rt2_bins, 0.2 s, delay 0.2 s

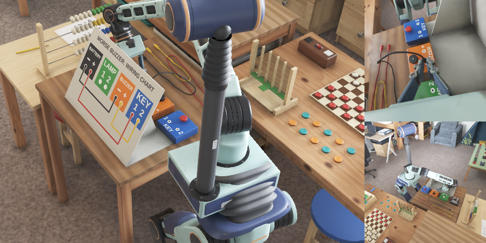R 469 74 798, -62 -11 -78, -17 99 -1, 11. Base. Camera -929 705 2110, 63 -36 -69, -46 -89 4

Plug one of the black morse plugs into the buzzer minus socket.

0 128 128 121 128 128 128 255 128 128 128
